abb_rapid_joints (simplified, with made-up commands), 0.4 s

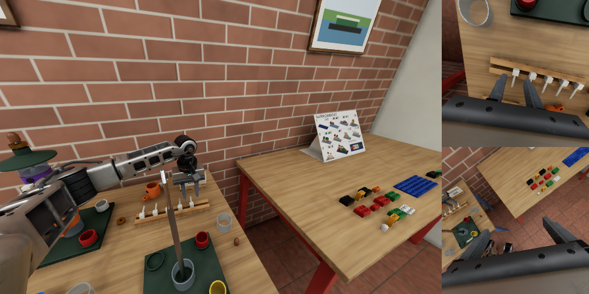R joints 140 74 -84 121 -67 98 34, 339 -267 434, 54 20 -82, 34 -94 0, 110. L joints 65 53 -64 88 -104 95 -109, 482 318 85, -1 0 -100, -64 77 0, 36. Torso joints 313. Base. Camera 124 36 498, 83 36 -43, 40 -92 0
T_ROB_R: MoveAbsJ [140.0,74.0,-83.6,120.7,-66.7,97.9,34.4], v10, fine, tool0;
T_ROB_R: g_MoveTo 110.0;
T_ROB_L: MoveAbsJ [64.8,53.4,-63.6,88.4,-104.5,95.4,-109.0], v10, fine, tool0;
T_ROB_L: g_MoveTo 35.8;
Set_torso [312.9];
Set_base [0.0,0.0,0.0];

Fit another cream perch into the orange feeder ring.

T_ROB_L: MoveAbsJ [60.9,53.0,-65.1,87.2,-107.0,90.0,-109.6], v100, fine, tool0;
